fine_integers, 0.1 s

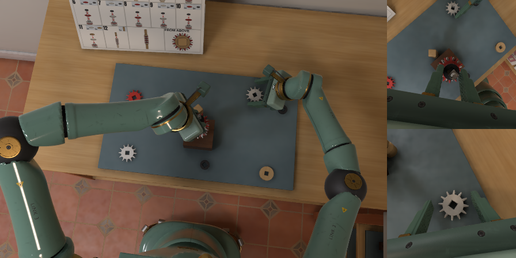R 656 -151 38, 12 56 -82, 98 -19 1, 70. L 497 16 229, 21 -29 -93, -79 -61 1, 29. Base. Camera 274 -21 1125, 21 5 -98, 13 -99 -2
65594,-15124,3754,-20700,-17181,-6549,6980,49700,1556,22907,26288,-12952,4872,2890,0,0,0

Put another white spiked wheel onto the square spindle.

65542,-15181,3201,-20726,-17190,-6565,6980,49584,1564,21293,26276,-12959,4896,8,1,1,0
